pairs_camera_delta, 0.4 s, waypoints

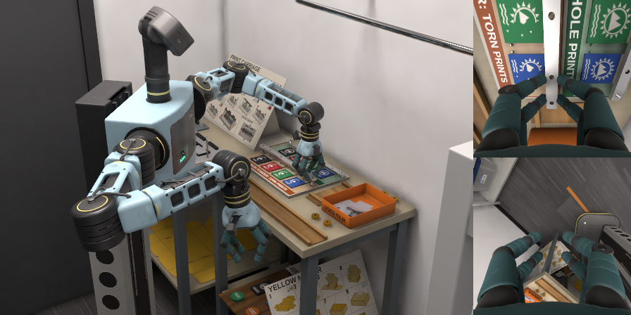R 29 220 1432, 19 90 39, -95 7 29, 30, tips 19 -23 131, 19 23 131, -19 23 131, -19 -23 131. L 244 56 2114, 1 89 45, 86 -24 44, 11, tips 19 13 130, 19 -14 131, -19 -14 131, -19 13 131. Base. Camera 1018, -2 -90 -44

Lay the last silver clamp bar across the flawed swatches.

R: position x=+0 y=+0 z=+0 rotation rx=+0.1 ry=+0.0 rz=+0.0 grip=+1 thumb thumb_x=+0 thumb_y=+0 thumb_z=+0 index index_x=+0 index_y=+1 index_z=+1 middle middle_x=+0 middle_y=+0 middle_z=+0 ring ring_x=+0 ring_y=-1 ring_z=-1 | L: position x=+0 y=+10 z=+4 rotation rx=+0.2 ry=+0.0 rz=+0.0 grip=-11 thumb thumb_x=-1 thumb_y=-25 thumb_z=-13 index index_x=+0 index_y=+41 index_z=-31 middle middle_x=+0 middle_y=+42 middle_z=-32 ring ring_x=+0 ring_y=-39 ring_z=-28 | base forward=+0 left=+0 turn_left=+0.0
